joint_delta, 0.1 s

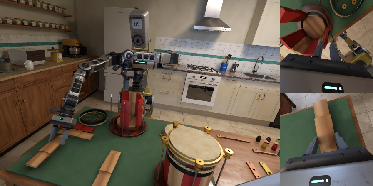R joints 79 37 -109 43 78 -30 37, 688 -422 53, 62 -17 -77, -26 -97 0, 54. L joints 104 -3 -91 80 104 -90 15, 392 -100 251, 0 -2 -100, -93 -37 0, 23. Torso joints 475. Base. Camera 1304 -87 572, -93 8 -36, 6 99 8

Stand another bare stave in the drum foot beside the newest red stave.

R527525494541516491479490 L516524517526504512547500 B500500500
